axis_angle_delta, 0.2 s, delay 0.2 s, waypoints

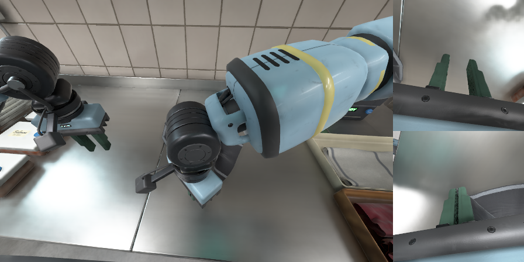R 339 18 50, 0 0 -100, 74 67 -1, 3. L 426 272 109, 9 2 -100, -15 99 0, 29. Base. Head 3 46. Camera 204 4 404, 70 3 -72, 5 -100 0

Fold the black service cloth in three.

right position: -0.3 2.2 -0.2; rotation: 0.20 0.01 -0.98 2.5; gripper: 0.5
left position: 0.0 -0.1 0.0
base: 0.0 0.0 0.0
